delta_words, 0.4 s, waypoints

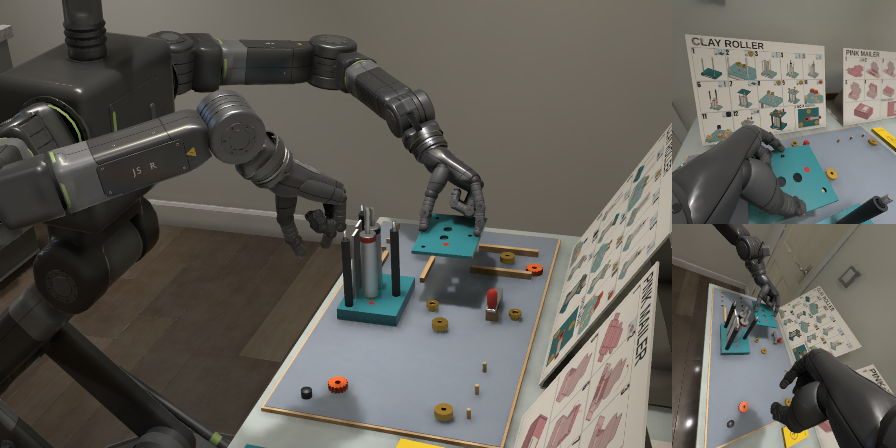R -63 576 1095, 0 100 0, 86 0 52, 11, tips 15 28 124, 15 66 125, 7 43 74, -10 40 66, -21 40 59. L 150 700 1367, -21 75 -62, -95 0 32, 51, tips 15 -1 126, 16 -90 126, 6 -45 62, -10 -42 56, -22 -42 51. Base. Camera 821, -3 45 89, 100 6 0

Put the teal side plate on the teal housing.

R down 1 tipaway 0 close 1t500500500i500500500m500500500r500500500l500500500 L left 42 up 89 near 13 tipnear 2 tipleft 1 close 16t501487501i501513500m500500500r500500500l500500500 B500500500
